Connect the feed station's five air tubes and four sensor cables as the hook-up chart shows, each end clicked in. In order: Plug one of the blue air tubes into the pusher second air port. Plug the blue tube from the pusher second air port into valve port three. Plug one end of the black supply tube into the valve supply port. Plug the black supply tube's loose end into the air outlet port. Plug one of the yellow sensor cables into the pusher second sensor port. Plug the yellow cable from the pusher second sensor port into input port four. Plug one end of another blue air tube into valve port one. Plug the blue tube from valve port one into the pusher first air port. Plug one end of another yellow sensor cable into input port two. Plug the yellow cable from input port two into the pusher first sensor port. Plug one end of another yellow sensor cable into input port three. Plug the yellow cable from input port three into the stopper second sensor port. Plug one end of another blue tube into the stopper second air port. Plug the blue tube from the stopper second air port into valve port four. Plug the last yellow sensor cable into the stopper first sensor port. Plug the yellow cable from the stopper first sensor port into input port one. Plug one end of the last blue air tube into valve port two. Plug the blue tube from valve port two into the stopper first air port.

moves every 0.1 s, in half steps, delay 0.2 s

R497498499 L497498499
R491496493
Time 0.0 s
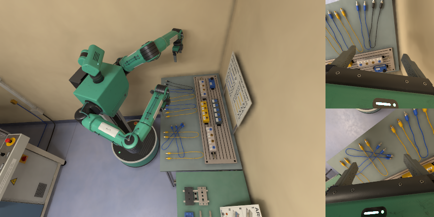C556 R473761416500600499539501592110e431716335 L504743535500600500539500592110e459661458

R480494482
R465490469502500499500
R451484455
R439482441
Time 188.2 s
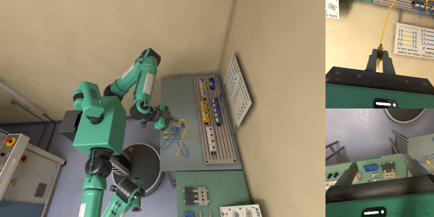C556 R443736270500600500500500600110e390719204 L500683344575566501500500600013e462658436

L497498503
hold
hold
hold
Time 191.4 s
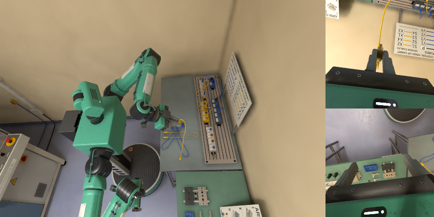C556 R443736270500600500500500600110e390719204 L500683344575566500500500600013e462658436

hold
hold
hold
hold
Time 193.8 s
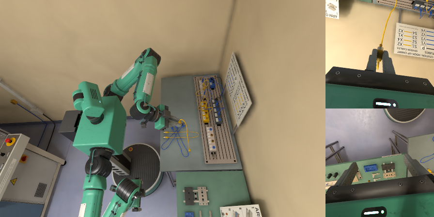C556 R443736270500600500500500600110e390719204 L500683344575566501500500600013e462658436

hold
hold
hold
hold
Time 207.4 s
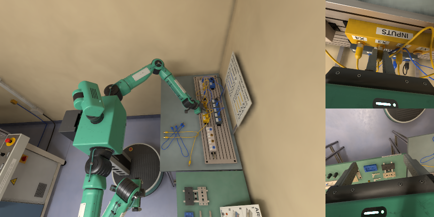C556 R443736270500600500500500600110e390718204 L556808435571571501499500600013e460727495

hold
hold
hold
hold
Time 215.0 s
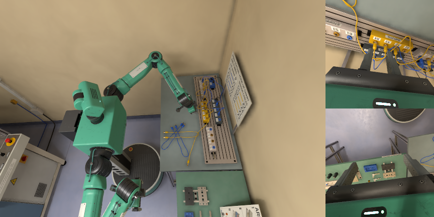C556 R444736270500600500500500600110e390719204 L533784421542590508481500598031e462708492

L485504433491474525500
L486502434490474524500
L486502434488474524500e530512447
L486502434486474523500e528514447
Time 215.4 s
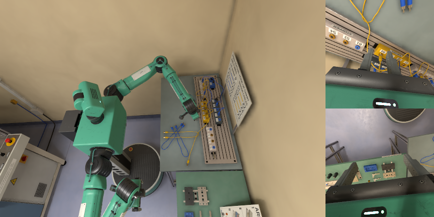C556 R443736270500600500500500600110e390719204 L530785406522597509461500592031e471709478

L485502433485474521500e525520451
L485504433483474522500e521526457
L486504434483474522500e518530460
L486504434482474520500e515526463
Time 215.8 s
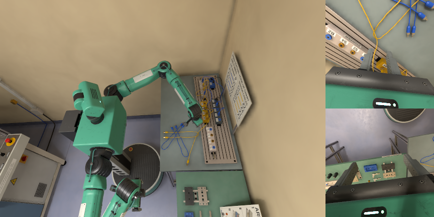C556 R443736270500600500500500600110e390719204 L527786391503600502444500583031e477711468

L483508433482474518500
L483512433479474517500
L486520434479474517500
L486526434476474516500
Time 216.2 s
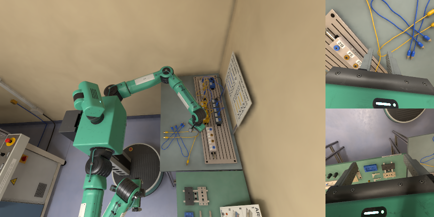C556 R443736270500600500500500600110e390719204 L524787377488599489429500571031e480717460

L485528433476474514500
L485530433476474514500e501546482
L483532433476474514500e502544480
L484532435477474512500e498550486
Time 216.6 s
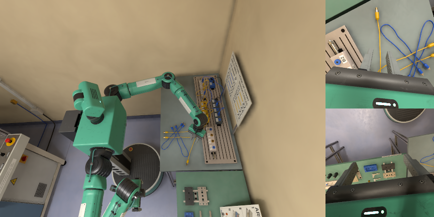C556 R443736270500600500500500600110e390719204 L522793362480593470417500556031e481727455

L483534433474474511500e497556486
L485532433473474509500e493558488
L487536436474474506500e491560489
L486540441476476505500e488560488
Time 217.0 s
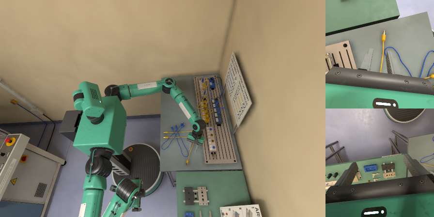C556 R443736270500600500500500600110e390719204 L519800347479584451408500539031e481737452

L487546453480482504500e488558486
L491550467484488502500e488552486
L495544483490492502500
L497532493
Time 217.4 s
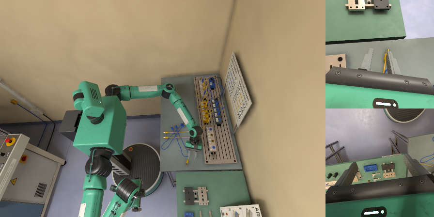C556 R443736270500600500500500600110e390718204 L516809335484574435403500523031e479749450

L497516499499498498500
L496504502
hold
hold
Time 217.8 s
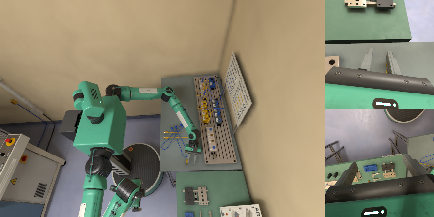C556 R443736270500600500500500600110e390719204 L516817332486571431402500519031e477755448

hold
hold
hold
hold
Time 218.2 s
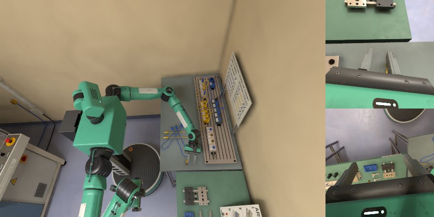C556 R443736270500600500500500600110e390719204 L516817332487571431402500519031e477755448

hold
hold
hold
hold
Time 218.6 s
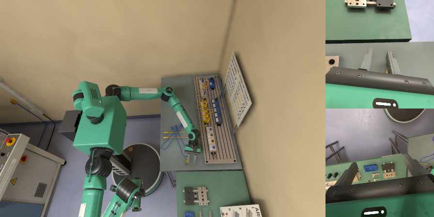C556 R443736270500600500500500600110e390719204 L516816332487571431402500519031e477755448

hold
hold
hold
hold
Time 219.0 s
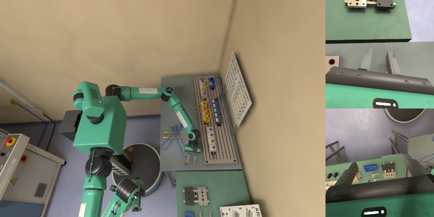C556 R443736270500600500500500600110e390719204 L516816332487571431402500519031e477755448

hold
hold
hold
hold
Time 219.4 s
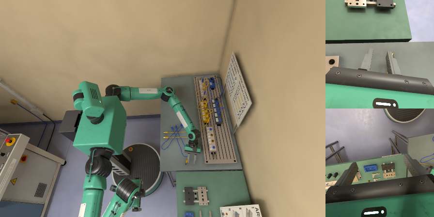C556 R443736270500600500500500600110e390719204 L516816332487571431402500519031e477755448

hold
hold
hold
hold
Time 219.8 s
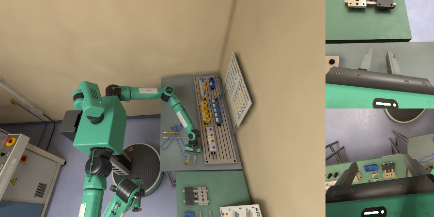C556 R443736270500600500500500600110e390719204 L516816332487571431402500519031e477755448

hold
hold
hold
hold
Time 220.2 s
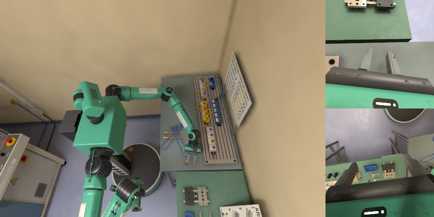C556 R443736270500600500500500600110e390719204 L516816332487571431402500519031e477755448

hold
hold
hold
hold
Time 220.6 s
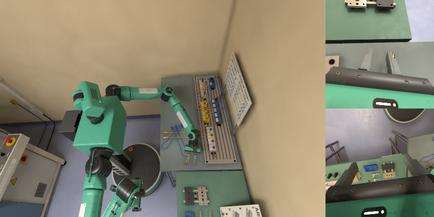C556 R443736270500600500500500600110e390719204 L516816332487571431402500519031e477755448

hold
hold
hold
hold
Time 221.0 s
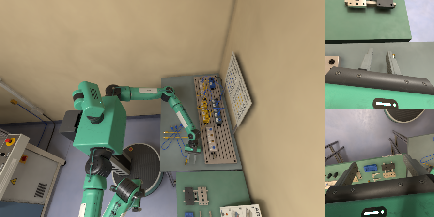C556 R443736270500600500500500600110e390719204 L516816332487571431402500519031e477755448

hold
hold
hold
hold
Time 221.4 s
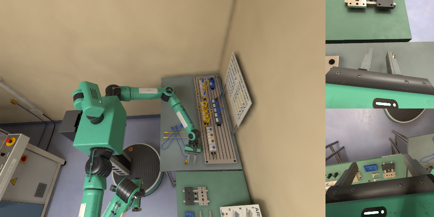C556 R443736270500600500500500600110e390719204 L516816332487571431402500519031e477755448

hold
hold
hold
hold
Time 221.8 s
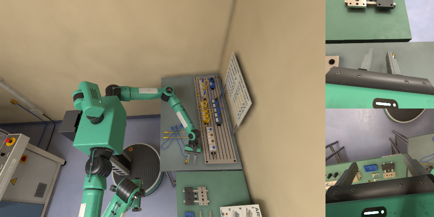C556 R443736270500600500500500600110e390719204 L516816332487571431402500519031e477755448

hold
hold
hold
hold
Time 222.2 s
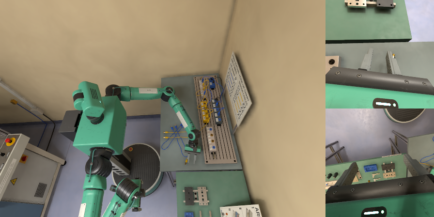C556 R443736270500600500500500600110e390719204 L516816332487571431402500519031e477755448

hold
hold
hold
hold
